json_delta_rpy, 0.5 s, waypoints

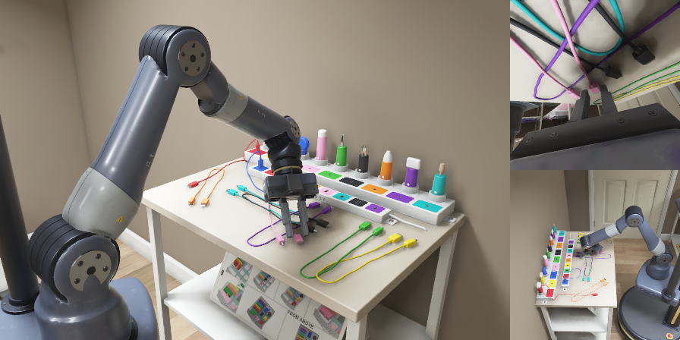R 485 80 21, -8 -64 -76, 99 -12 0, 23. Base. Camera 151 -653 481, 29 88 -37, 95 -31 0

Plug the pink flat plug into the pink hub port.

{"arm": {"position": {"x": 0.7, "y": 0.5, "z": -4.5}, "rotation": {"roll": 0.1, "pitch": 0.0, "yaw": 0.1}, "grip": 0.00}, "base": {"forward": 0.0, "left": 0.6, "turn_left": 0.0}}
